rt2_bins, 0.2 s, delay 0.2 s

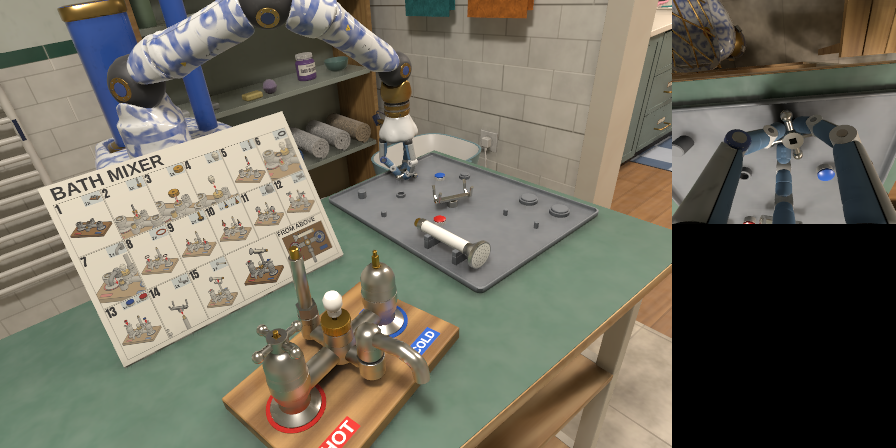R 307 490 22, 0 0 -100, 58 82 0, 17, tips 0 -7 146, 18 10 147, -19 11 146. Base. Camera 1069 -164 498, -74 43 -52, 57 81 -13

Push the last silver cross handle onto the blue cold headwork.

0 128 128 128 128 128 128 254 128 129 127 126 127 127 130 127 127 128 128 128
